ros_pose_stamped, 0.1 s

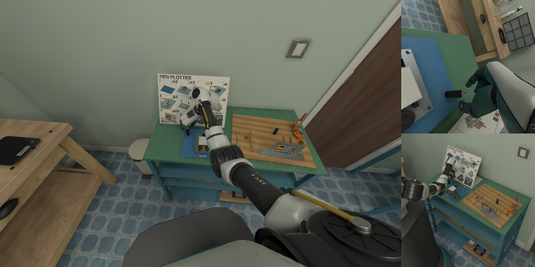R 620 -91 75, 32 9 -94, -22 98 1, 19, tips 15 23 125, 15 71 125, 6 43 75, -10 40 66, -21 39 60. Base. Head -15 48. Camera 83 -23 655, 62 -17 -76, -26 -97 1
pose: {position: {x: 0.6203, y: -0.0910, z: 0.0746}, orientation: {x: -0.106, y: 0.980, z: 0.026, w: 0.168}}
gripper: {position: 0.0188}
thumb: {thumb_x: 0.0152, thumb_y: 0.0232, thumb_z: 0.1246}
index: {index_x: 0.0152, index_y: 0.0706, index_z: 0.1255}
middle: {middle_x: 0.0063, middle_y: 0.0435, middle_z: 0.0746}
ring: {ring_x: -0.0097, ring_y: 0.0402, ring_z: 0.0659}
little: {little_x: -0.0213, little_y: 0.0388, little_z: 0.0597}
base: {forward: 0.0000, left: 0.0000, turn_left: 0.000}
head: {pan: -0.260, tilt: 0.837}

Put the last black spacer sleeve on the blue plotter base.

pose: {position: {x: 0.6208, y: -0.0907, z: 0.0847}, orientation: {x: -0.106, y: 0.980, z: 0.026, w: 0.168}}
gripper: {position: 0.0185}
thumb: {thumb_x: 0.0152, thumb_y: 0.0234, thumb_z: 0.1246}
index: {index_x: 0.0147, index_y: 0.0711, index_z: 0.1253}
middle: {middle_x: 0.0060, middle_y: 0.0435, middle_z: 0.0751}
ring: {ring_x: -0.0097, ring_y: 0.0403, ring_z: 0.0659}
little: {little_x: -0.0212, little_y: 0.0387, little_z: 0.0598}
base: {forward: 0.0001, left: 0.0001, turn_left: 0.000}
